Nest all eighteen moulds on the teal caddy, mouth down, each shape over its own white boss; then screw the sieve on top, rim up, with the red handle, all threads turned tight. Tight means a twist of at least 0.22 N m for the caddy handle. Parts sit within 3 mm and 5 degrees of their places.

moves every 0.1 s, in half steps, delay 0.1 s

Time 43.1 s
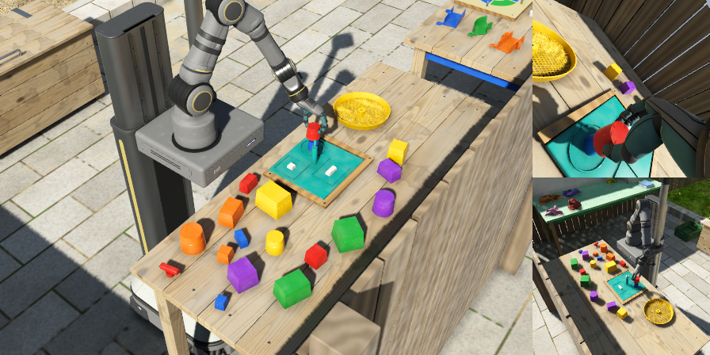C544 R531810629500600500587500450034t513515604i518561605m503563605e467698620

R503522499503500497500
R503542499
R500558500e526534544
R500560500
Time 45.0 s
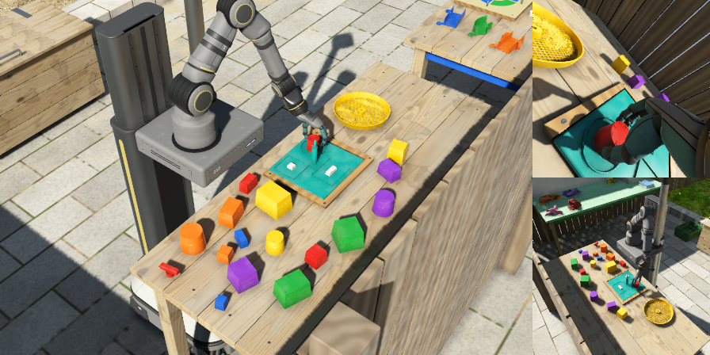C544 R532823630501600501587499450042t513511604i518565605m503566605e474706629

hold
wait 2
R499470497t500498500i499502500m500503500
R499436496
R500400487t500494500i500506500m500506500
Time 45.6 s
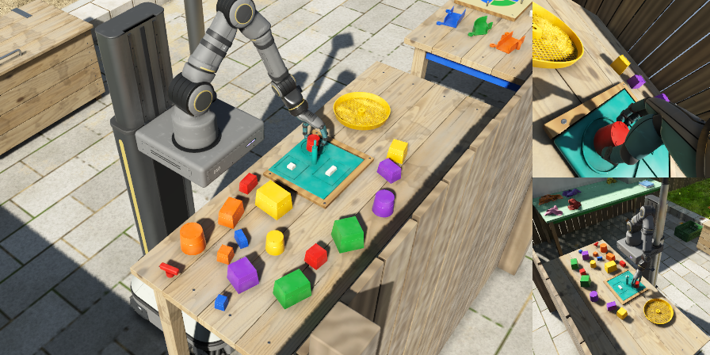C544 R532822630501600501587499450044t513511604i518568605m503568605e473705628

R500384473502502501500i500505500
R500402437500504500500
R501434402500506500500
R499470374499508502500
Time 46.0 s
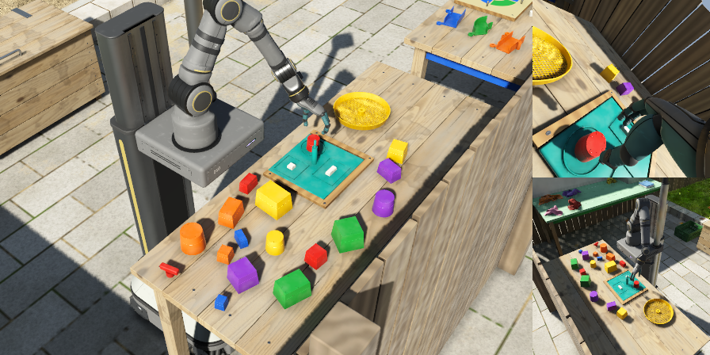C544 R532806626501600502586499450055t513506604i518573605m503573605e465696617

R497494359499510502500
R493506353499510502500
R489512352500510500500
R481514352500510500500
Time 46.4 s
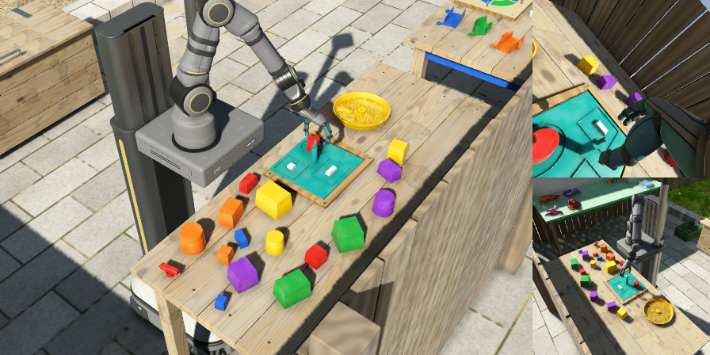C544 R532803606501600501584500446055t513505604i518573605m503573605e462693609

R476516354500510500500
R468516354499510502500
R461516356499510502500
R454516358499510502500
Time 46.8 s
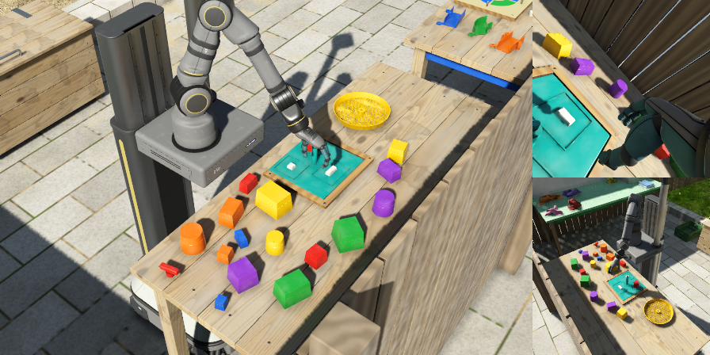C544 R529805583501600501581500441056t513505604i518573605m503573605e463693604

R449516361499510502500
R444516363499510502500
R437516365498510499500
R432514368498510499500
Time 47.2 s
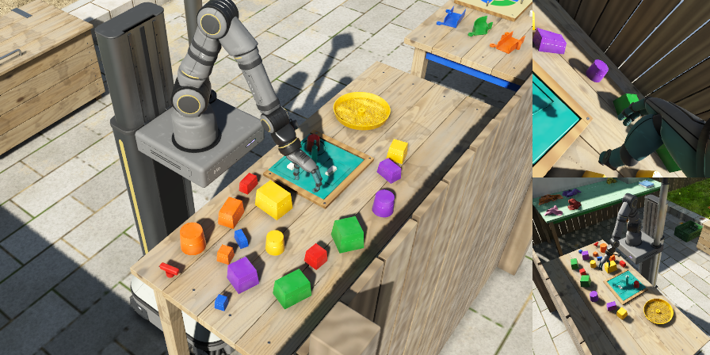C544 R522808561500600501577501437056t513505604i518573605m503573605e464694594

R425514370500510500500
R422514373500510500500
R419516377500510500500
R428522394
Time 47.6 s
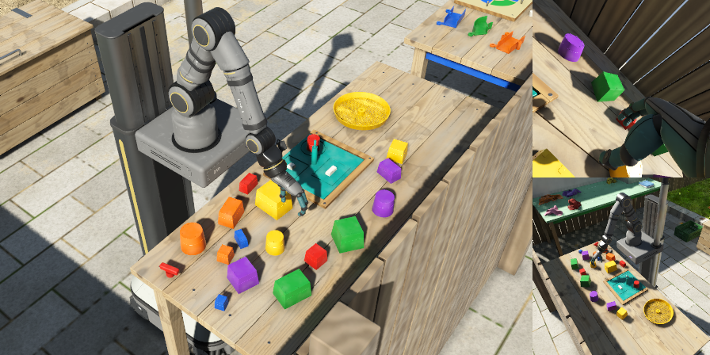C544 R511810540500600501574500433056t513505604i518573605m503573605e462695582

R440526415499506502500
R460524446
R480518471
R491510489
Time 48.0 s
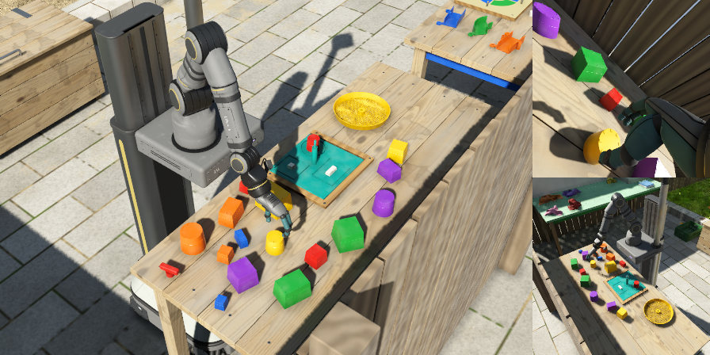C544 R501814526500600501571501430056t513505604i518573605m503573605e459698572

hold
hold
hold
hold
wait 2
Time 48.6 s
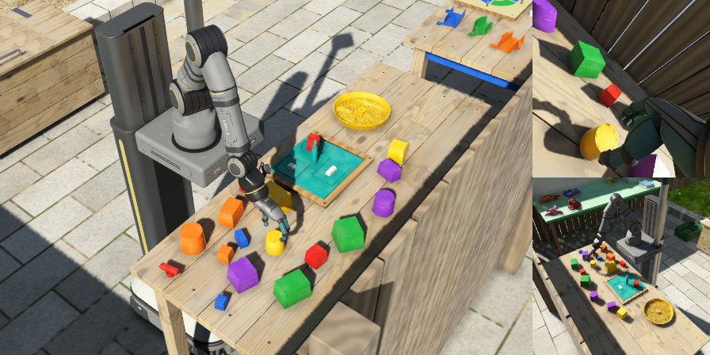C544 R500815524500600500571501430056t513505604i518573605m503573605e459699570

R500500500
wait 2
R500506500
R500514500
R502528501
R502538501t500504500i500498500m500497500
R502540501498500499500t500509500i500492500m500492500
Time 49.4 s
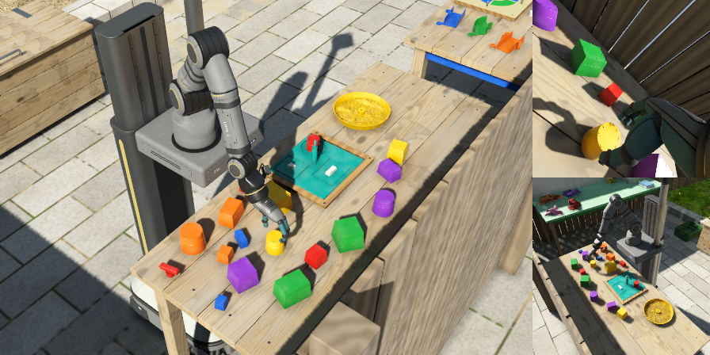C544 R500817524500600501571501430056t513505604i518573605m503573605e460700569

R500538500t500503500i500495500m500495500
R498526499t500505500m500499500
Rt500509499i500496499m500498499
Rt501514498i500493499m500497499
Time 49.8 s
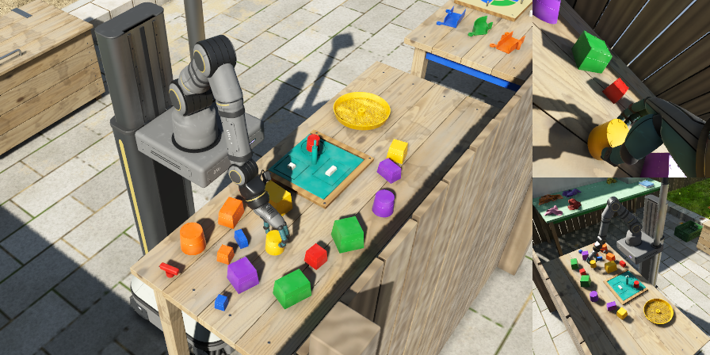C544 R500823525500600500571500430045t513510604i518568605m503568605e464703566

Rt501512498m500496499
Rt501512499i500492500m501494500
hold
R500496500
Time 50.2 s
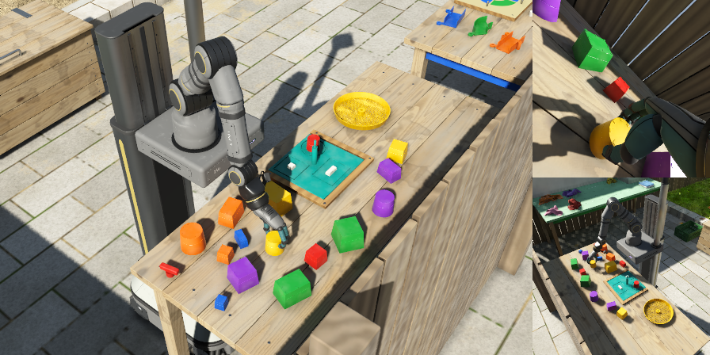C544 R500823525500600500571500430042t513513604i518567605m503568605e465704565

R500470500i499492499
R503438503
R515406519
R531394541500498500500
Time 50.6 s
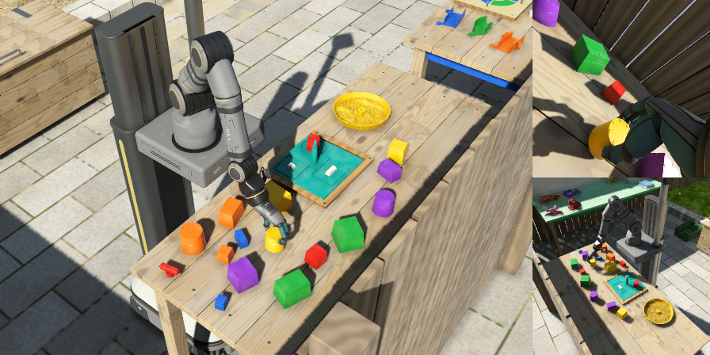C544 R500818525500600500571500430042t513512605i518566605m504567606e462701568

R551410572500494500500
R566436598500492500500
R575458615502490501500
R579470625503490499500
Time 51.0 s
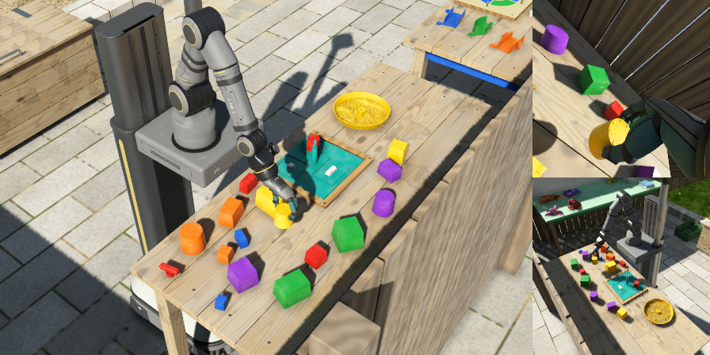C544 R508804536500600499573500432042t513512605i518566605m504567606e457693582

R572476625503490499500
R565478621501490498500e500492563
R560478623500490500500e493494556
R555478628502490501500
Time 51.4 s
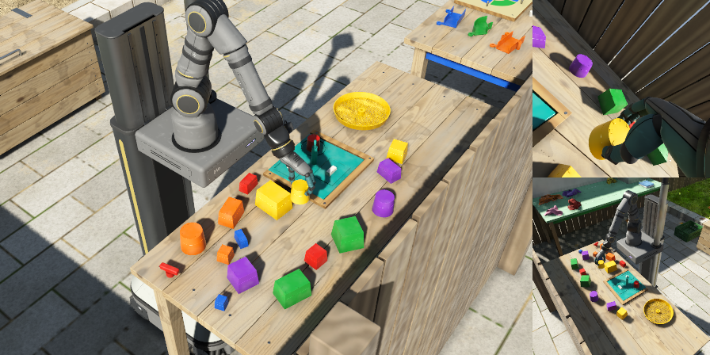C544 R519800555500600499576499435042t513512605i518566605m504567606e458691594

R551478635502490501500
R544478641502490501500
R537478645502490501500
R530478647502490501500
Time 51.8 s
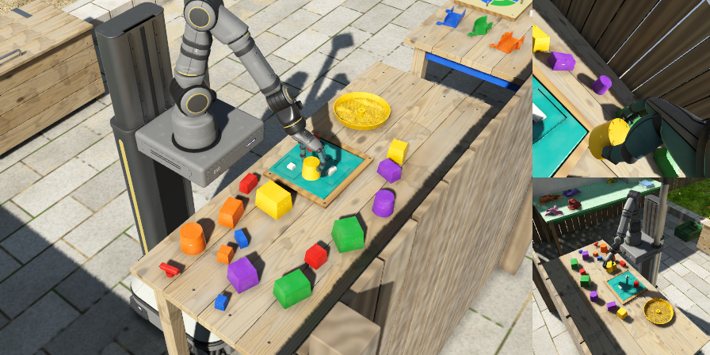C544 R528797576501600499580499440042t513512605i518566605m504567606e455691600

R523476649502490501500
R517476650502490501500
R510478650502490501500
R506480650502488501500
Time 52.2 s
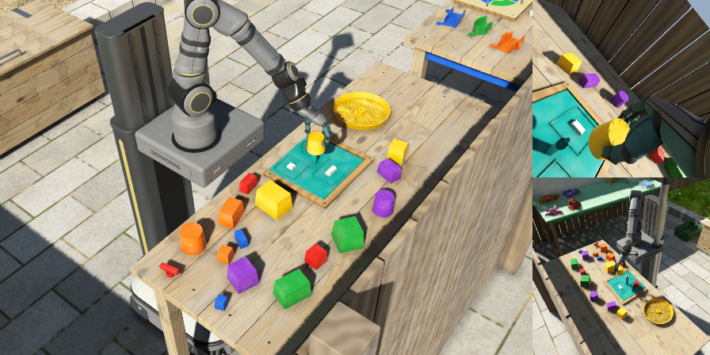C544 R532793600501600500583499444042t513512605i518566605m504567606e454690603

R501500645502490501500
R499530634502490501500e533518563
R497562606
R498582568
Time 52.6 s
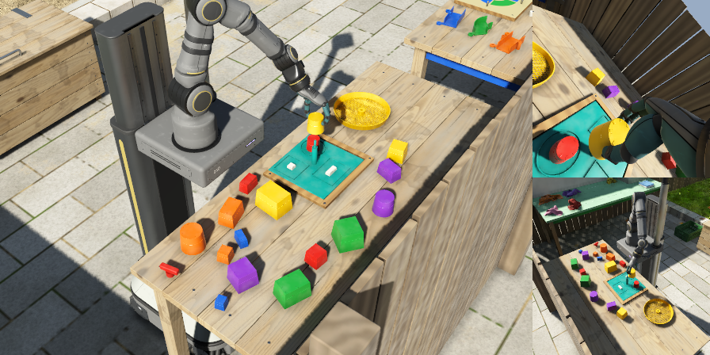C544 R532794623500600500586500449042t513512605i518566605m504567606e456691609

R500576535
R500554515502498501500
R499530504
hold
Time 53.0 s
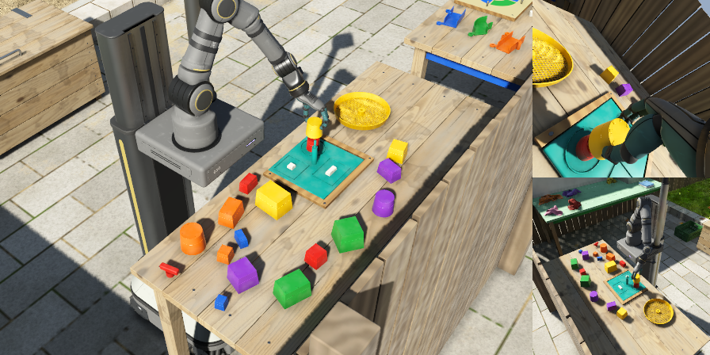C544 R532805629500600500586500450042t513512605i518566605m504567606e463696620

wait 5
R501498496
hold
Rt502513498i500493499m499495499
R499498496
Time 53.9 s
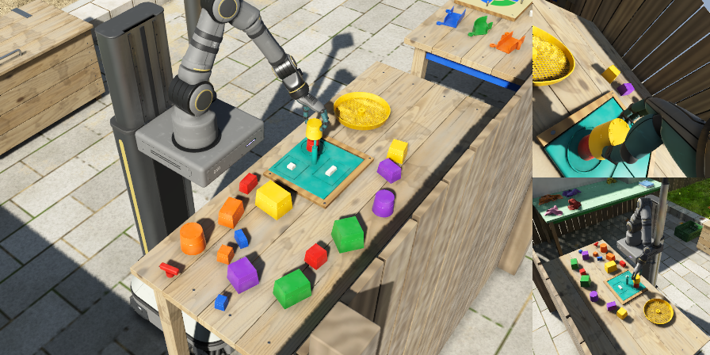C544 R532806629500600501587500450042t513512605i518566605m504567606e464697621

hold
hold
hold
R501506498498500499500
R500516500497500501500
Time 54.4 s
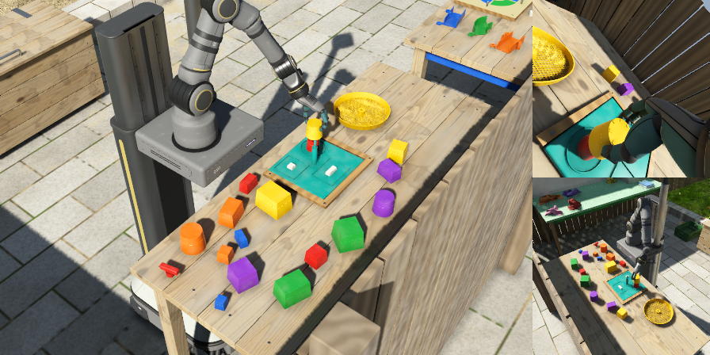C544 R532806629500600501587500450042t514513605i518567605m502567606e464697621

R500532500
R500544500497500501500t499512498m501495499
R499554497
R499558497e523536549
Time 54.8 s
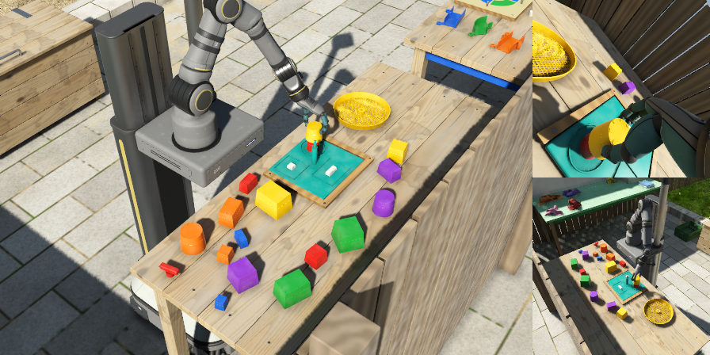C544 R532810629499600499587500450042t514513605i518567605m503567606e466699624

R499552496e518534543
R501540498t500510499i500495500m500496499e512528535
R501526498t500503500i500498500m500499500
Rt500499500i500501500m500501500
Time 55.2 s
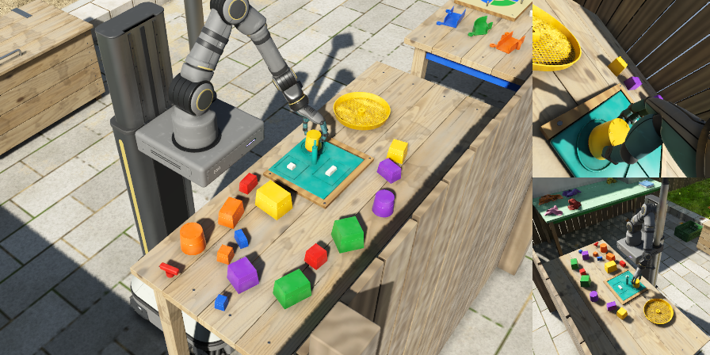C544 R532819629499600498587500450042t513512605i518567605m503567606e469704631

Rt500499500i500501500m500501500
Rt500498500i500502500m500502500
Rt500498500i500503500m500503500
Rt500497500i500503500m500503500
Rt500497500
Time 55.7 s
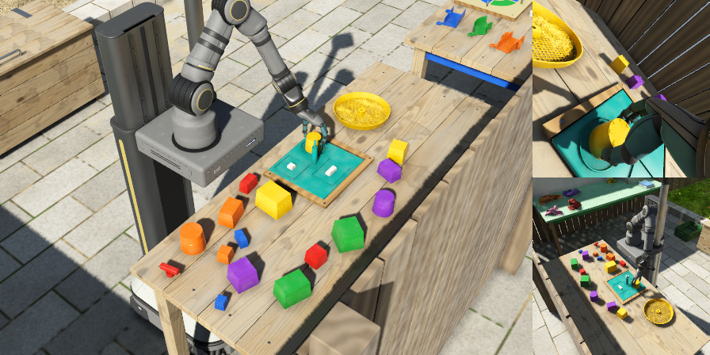C544 R532821630499600499587500450048t513509605i518570606m503570606e470706632

hold
Rt500499500
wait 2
R499470497t500498500i500502500m500502500
R502440492t500497500i500503500m500503500
R520426470t500494500i500506500m500505500
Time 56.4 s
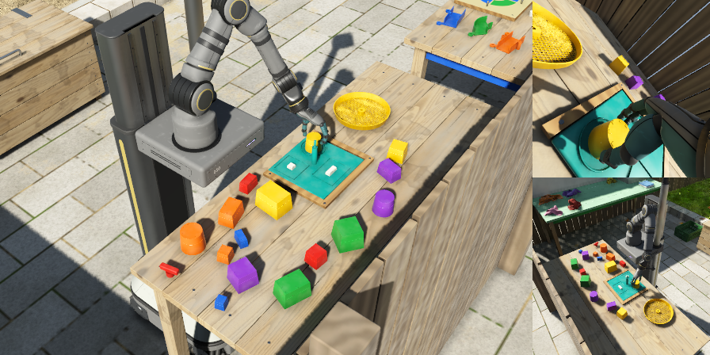C544 R532819630499600499587500450053t513506605i518572606m503573606e470705631

R539432441
R561456412
R574476395
R580492384e541512475
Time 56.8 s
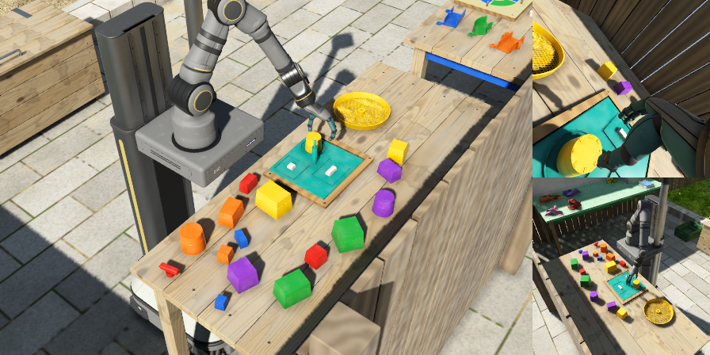C544 R538809621499600499587500450063t513501605i518577606m503577606e468699622

R583498381503500499500e550520474
R583500379e554524466
R584500377e559526451
R584500377
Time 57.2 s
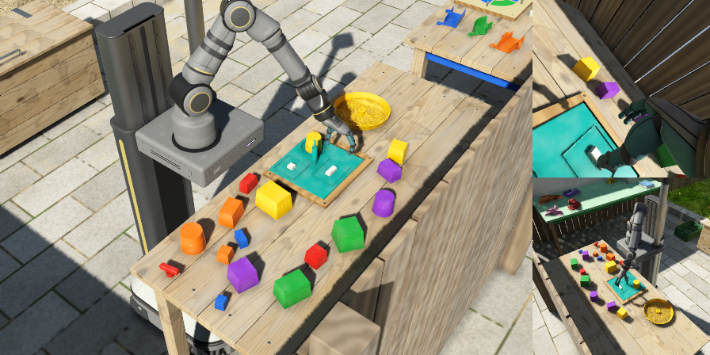C544 R551809603499600500587501450063t513501605i518577606m503577606e475702617

R584502377
R584502377
R584500377
R584500377
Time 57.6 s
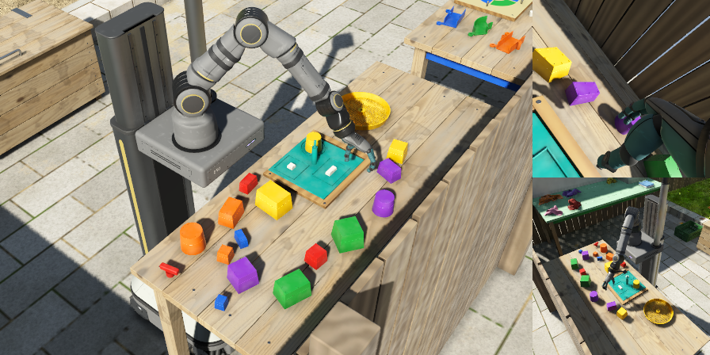C544 R565810584499600500587501450063t513501605i518577606m503577606e485706605

R581500380
R570508394
R556516415
R534518444
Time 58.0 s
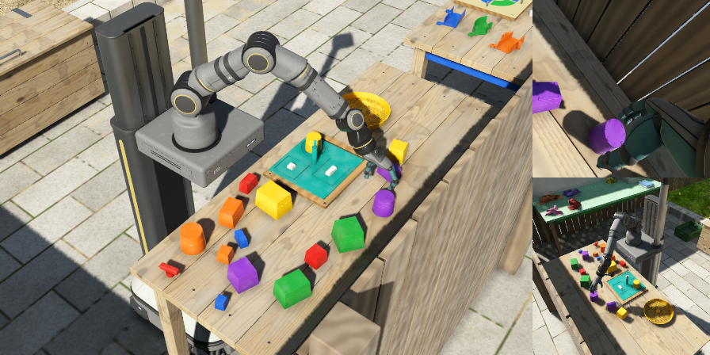C544 R577811566499600500587501450063t513501605i518577606m503577606e491714588

R518514470501500498500
hold
hold
hold
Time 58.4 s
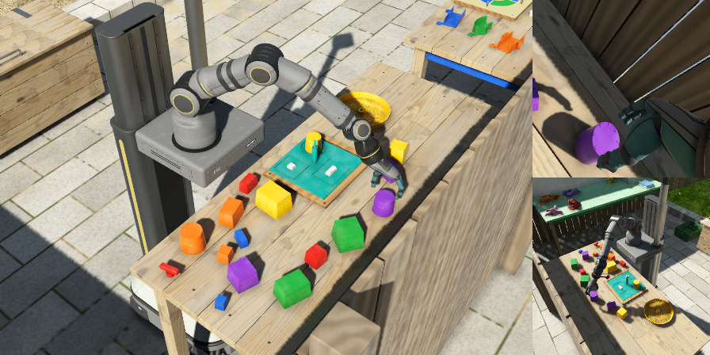C544 R581813561500600500587500450063t513501605i518577606m503577606e494720582

hold
hold
hold
R498500499
R497500501
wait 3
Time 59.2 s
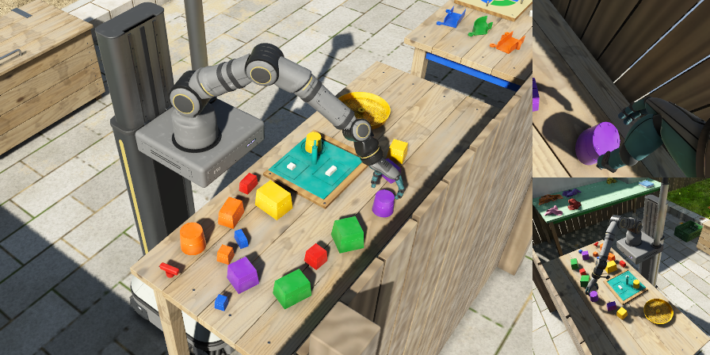C544 R580813561500600500587500450063t513501605i518577606m503577606e494720582

R498506499e504502508
R500514500e507506511
R500528500
R500538500t500502500i499498500m501497500
R498542499t500507500i499493500m501492500
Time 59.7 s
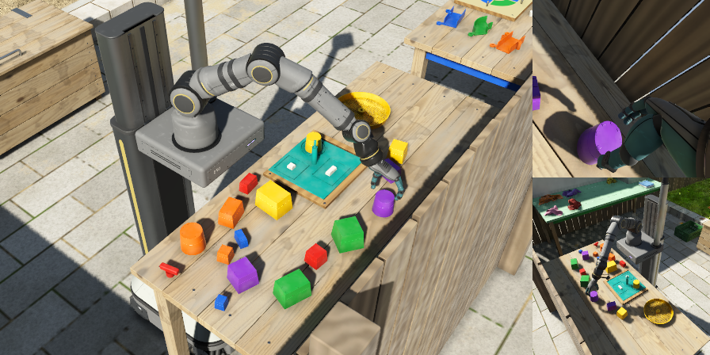C544 R580815562500600500587500450063t513501605i518577606m503577606e495721583

R499538497t500511500i500489500m500489500
R498526499t500502500i500499500m500500499
R499514497t500505500i500498500m500499499
Rt501511500i500496500m500498500
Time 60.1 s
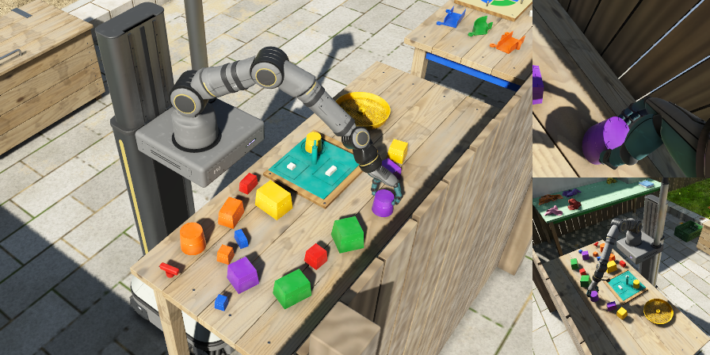C544 R581821562500600500587500450052t512506605i518570606m503570606e497724584

Rt501512500i500493500m500496500
Rt501512499i500492499m500495499
hold
R499498502
R495484515
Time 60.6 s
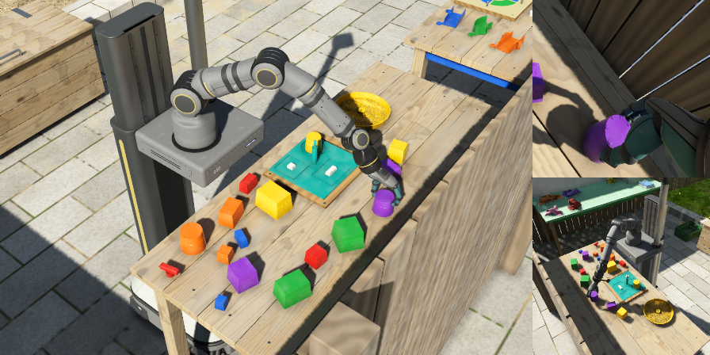C544 R580822562500600500587500450050t513508605i518571605m503571605e497724585

R491470537
R481460569
R471458596
R461460614e470444589
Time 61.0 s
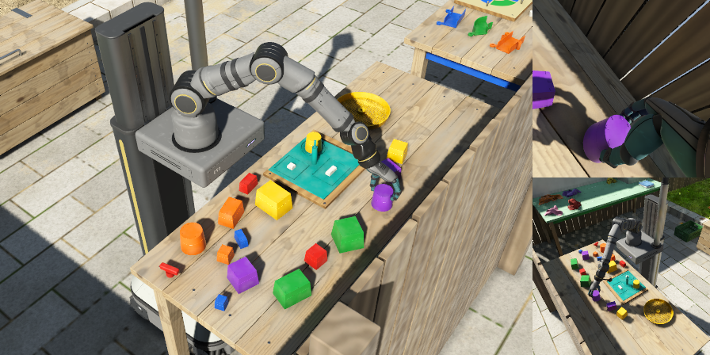C544 R579818566500600500587500450050t513508605i518571605m503570605e496721588

R450462621e462446595
R442462620e455448591
R434464618
R427466614
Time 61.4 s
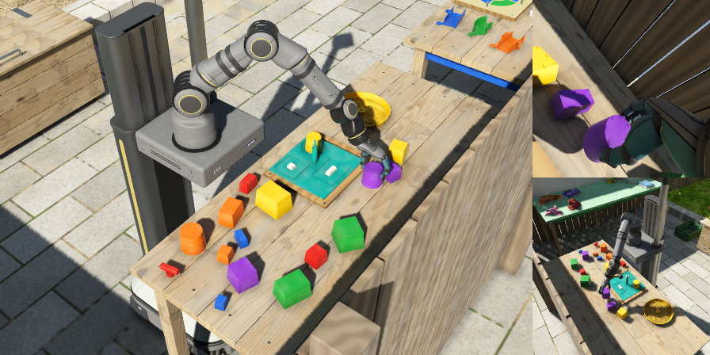C544 R573812585500600500587500450050t513508605i518571605m503570605e491712602

R420468609
R413470605
R409472600
R404474596e427460532
